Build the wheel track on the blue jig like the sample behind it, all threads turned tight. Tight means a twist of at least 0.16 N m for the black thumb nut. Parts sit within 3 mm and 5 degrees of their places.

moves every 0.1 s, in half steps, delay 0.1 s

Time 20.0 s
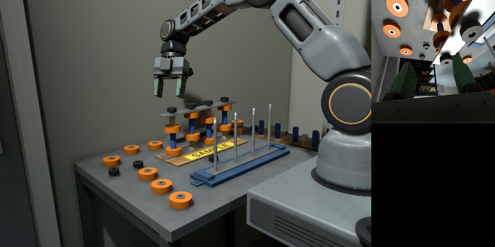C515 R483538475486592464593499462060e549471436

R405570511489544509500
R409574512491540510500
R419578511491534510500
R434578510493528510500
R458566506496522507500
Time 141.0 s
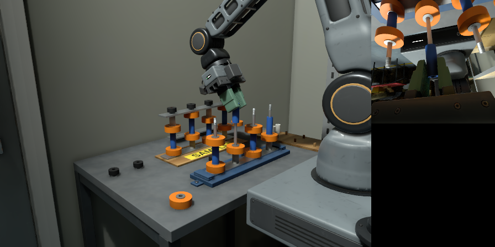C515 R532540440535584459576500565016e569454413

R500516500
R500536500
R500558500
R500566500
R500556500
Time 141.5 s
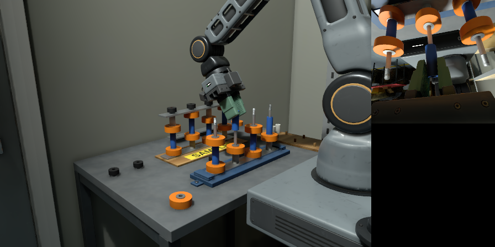C515 R532547440535584459576500565016e566455415

R500534500500500500510
R500514500
hold
R500500500
hold
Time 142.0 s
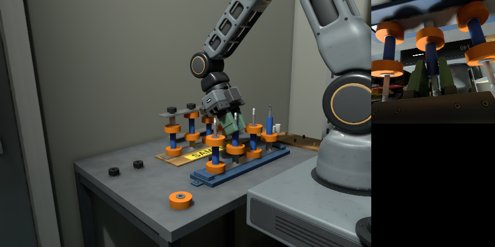C515 R532555440536584459576500565024e562457419

hold
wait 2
R500484500
R500464500500498500503
R502436501500492500500
R501414502500484500500
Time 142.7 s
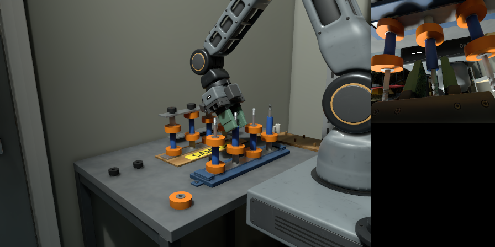C515 R532553440535584459576500565026e564456417

R503400505500476500500
R505400510500468500500
R517422526500466500500
R530450547500466500500
R546488570499460498500
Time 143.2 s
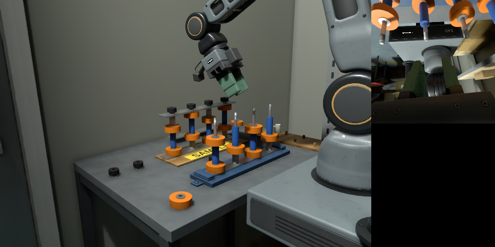C515 R534529442543585469559500581029e572452409

R554516585499452498500
R556538590500448500500
R557546588500446500500
R556552586500444500500
R553554587502442501500
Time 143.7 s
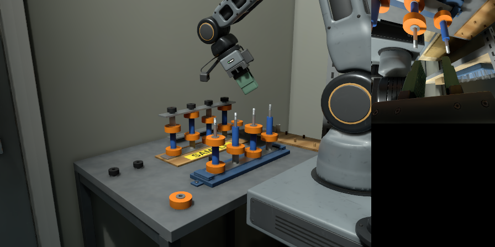C515 R545531461552584486526500596029e572453413

R553554589502442501500
R551554586502442501500
R551556586502444501500
R550554584502448501500
R550554584500452500500
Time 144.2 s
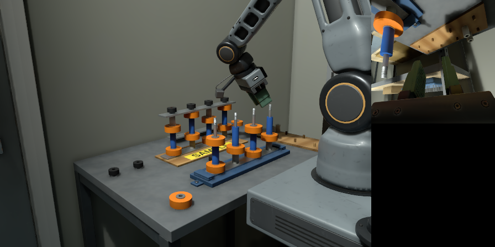C515 R560546486552584515472500596029e572455420

R547554581500456500500
R543550573502464501500
R539542564502472501500
R532534553502478501500
R525530543502484501500
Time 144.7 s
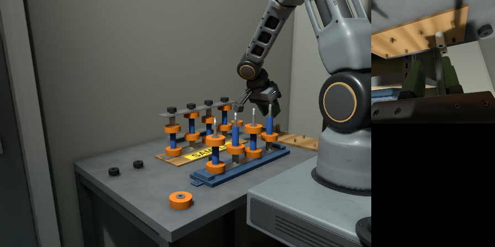C515 R572559506544584532441500581029e573459432

R515520525500490500500
hold
hold
hold
hold
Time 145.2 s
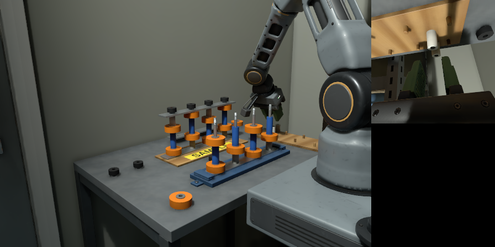C515 R575563512541584535434500575029e574462437

R499514502
R499530504
R498546506
R499552504
R500544500
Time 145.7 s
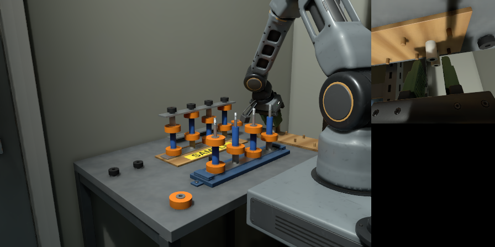C515 R575568513541584535434500575029e573464440

R501530498
R501514498
R500506500
hold
R500500500500500500470
hold
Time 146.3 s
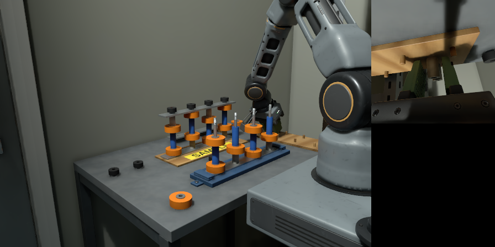C515 R575575513541584535434500575029e571468445

hold
hold
hold
hold
hold
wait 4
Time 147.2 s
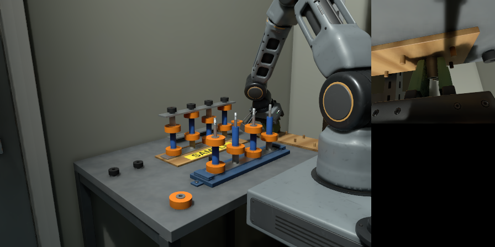C515 R575575513541584535434500575016e571468445

hold
R500484500
R498468499500502500500
R493458488500506500500
R485454475500514500500
R473448452500526500500
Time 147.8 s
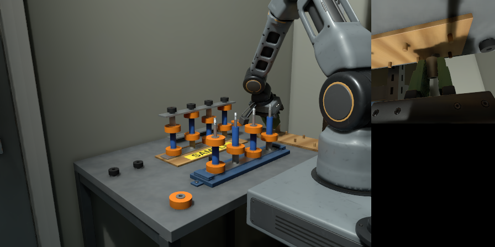C515 R574569511542584534437500577016e572465441

R464442433500538500500
R457440420500548500500
R454444415498554499500
R453446415498560499500
R451446412498564499500
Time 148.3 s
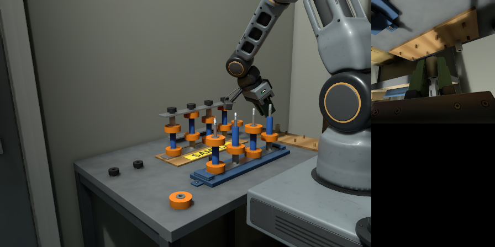C515 R564554492551584516470500596016e570458428

R450446410500564500500
R448448409500564500500
R447450411498560499500
R449454414498556499500
R450460416498548499500
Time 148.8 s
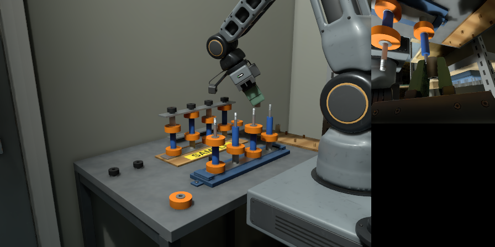C515 R551540469552584487525499597016e570455419

R452470423498538499500
R465490443500526500500
R481506467500516500500
R492508485
hold
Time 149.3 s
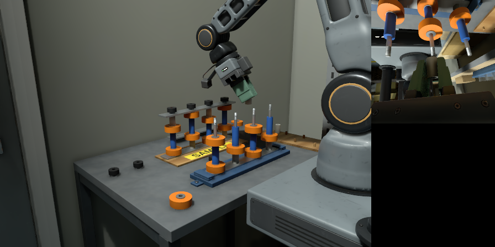C515 R542536454548584474548499587016e570453414

hold
hold
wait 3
R509502498
R518504495
R520506496
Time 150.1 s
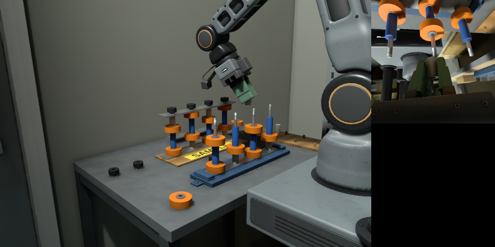C515 R543537453548584474549500587016e571453414

R516506496
R509508498
R502508499
R500512500
R500516500
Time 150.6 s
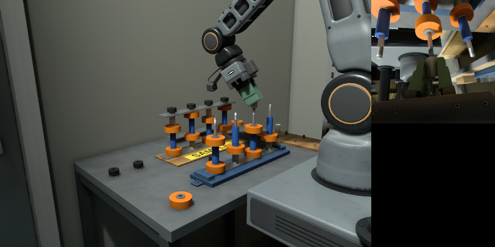C515 R546539453547584474549500587016e572453413

R500528500
R500536500
R500526500
R500510500
hold
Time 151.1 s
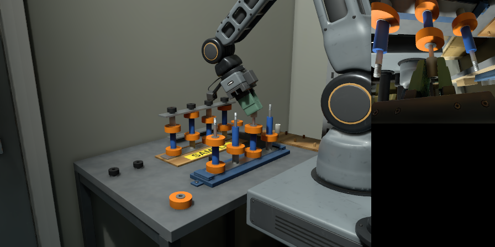C515 R546545453548584474549500587016e569454415

hold
R500512500
R500522500
R500526500
R500520500499500502510
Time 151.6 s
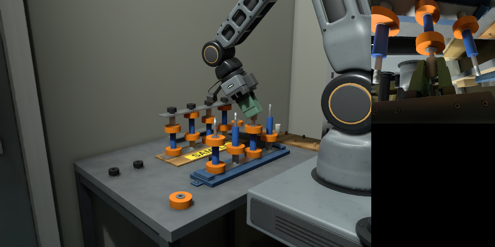C515 R546547452548584474549500587016e568455416

R500512500
hold
hold
hold
hold
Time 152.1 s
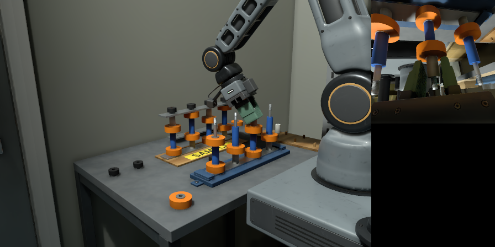C515 R546551453547584474549500587026e567455418

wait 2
R500482500
R501464502500500500533
R501448511500496500500
R502444528500492500500
R504456562500484500500
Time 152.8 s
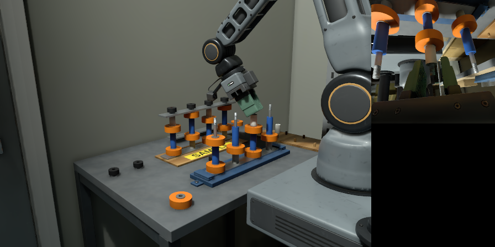C515 R546544453547584474548500588026e570454415

R507474594500476500500
R508494613501470498500
R507504617501466498500
R507512615500462500500
R508516613500460500500
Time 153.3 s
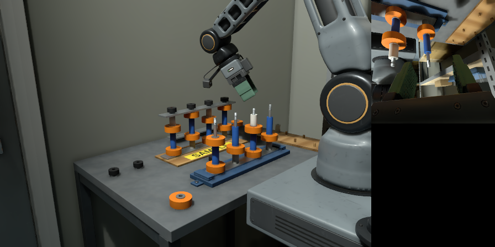C515 R547538477552584485528500596059e567457424

R506520611502460501500
R506520606502460501500
R506522604502460501500
R504522604502460501500
R505526602500458500500
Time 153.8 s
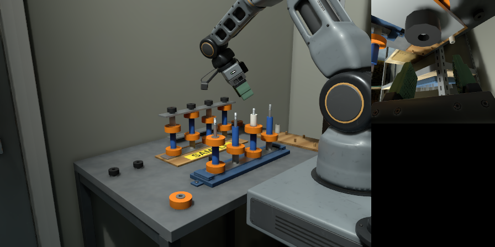C515 R549542505554584503493500600059e562465437

R504528604500458500500
R504532606502460501500
R504534606502460501500
R503542607502460501500
R503550607502462501500
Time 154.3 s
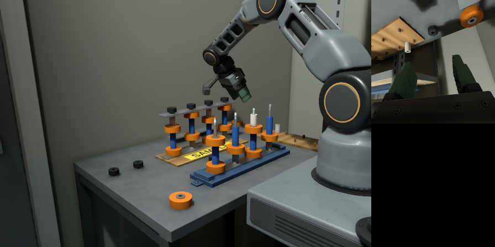C515 R550549532549584521459501591059e561476450

R502562599502468501500
R502568582502472501500
R501564552502480501500
R499548525502488501500
R498526508502494501500
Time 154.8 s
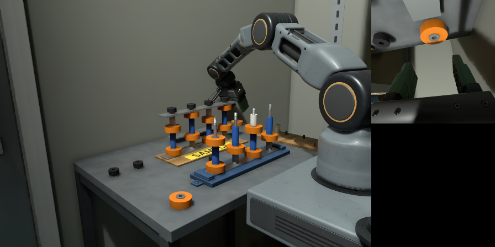C515 R550564554542584534437501577059e560494463

hold
hold
hold
R498512499
R498524501
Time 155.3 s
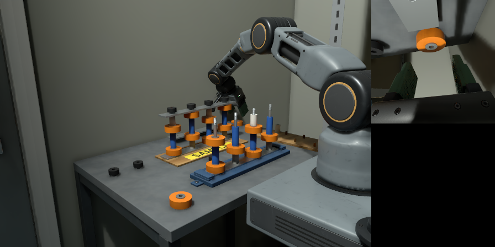C515 R550567555541584535435500576059e560496464

R498540501
R498544499
R499540498
R500526500
hold
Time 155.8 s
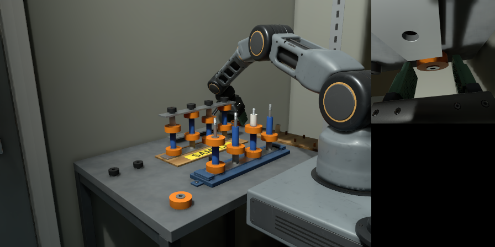C515 R550577555541584535435500576059e559500466

hold
hold
R500500500500500500460
R500502500500500500460
R500500500500500500460
